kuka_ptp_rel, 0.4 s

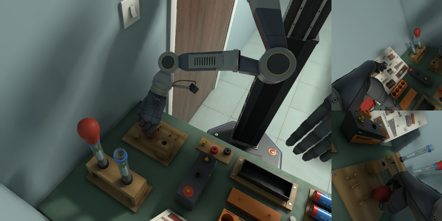R joints -27 50 108 95 -7 -67 -108, 450 -413 880, 7 -32 -95, 98 19 0, 28, tips 15 16 124, 16 74 125, 6 44 71, -10 40 63, -21 40 57. L joints 9 63 -41 92 42 -90 21, 540 -26 1183, 3 -16 -99, -85 52 -11, 96, tips 15 12 123, 21 -106 124, 4 -106 125, -13 -107 122, -28 -104 102. Torso joints 690. Base. Camera 871 -189 1524, -61 -23 -76, -37 93 1

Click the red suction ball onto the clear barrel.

R: PTP_REL {A1 2.88, A2 7.28, A3 -9.57, A4 3.11, A5 -10.08, A6 -7.14, A7 3.83}
R: GRIP(13.3)
R: SET_thumb({thumb_x 0.1, thumb_y 1.2, thumb_z -0.2})
R: SET_index({index_x 0.1, index_y -1.3, index_z -0.6})
R: SET_middle({middle_x 0.0, middle_y 0.1, middle_z -3.0})
R: SET_ring({ring_x 0.1, ring_y 0.0, ring_z -2.8})
R: SET_little({little_x -0.4, little_y -0.1, little_z -2.2})
L: PTP_REL {A1 -0.03, A2 0.01, A3 -0.01, A4 -0.06, A5 -0.01, A6 0.02, A7 -0.01}
